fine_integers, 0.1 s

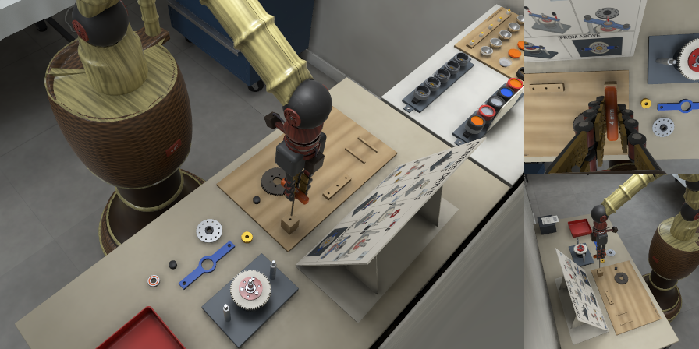R 645 -33 193, -2 2 -100, -14 -99 -1, 14. Base. Camera 908 -507 1039, -34 45 -83, 79 61 1
64481,-3276,19320,-31180,2252,263,1448,0,0,0

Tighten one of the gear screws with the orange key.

64955,-4934,23023,-31446,-431,18,20,3,-4,0
